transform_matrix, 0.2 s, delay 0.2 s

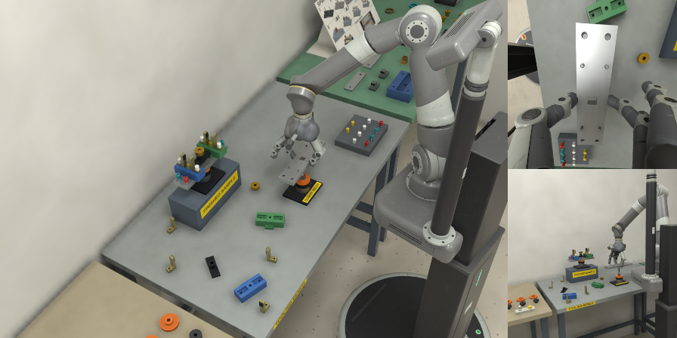R 472 119 166, 0 0 -100, 98 21 0, 49, tips 0 -37 175, 30 94 177, 0 35 178, -30 99 175. Base. Camera -455 1213 1494, 53 -49 -69, -72 -69 -6
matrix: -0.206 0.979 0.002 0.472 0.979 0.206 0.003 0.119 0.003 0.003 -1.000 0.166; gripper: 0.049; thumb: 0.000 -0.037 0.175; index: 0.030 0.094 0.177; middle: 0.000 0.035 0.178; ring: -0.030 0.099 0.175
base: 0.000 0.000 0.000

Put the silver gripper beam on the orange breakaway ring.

matrix: -0.205 0.979 0.011 0.472 0.979 0.205 0.007 0.118 0.004 0.013 -1.000 0.154; gripper: 0.035; thumb: 0.000 -0.012 0.168; middle: 0.000 -0.004 0.163
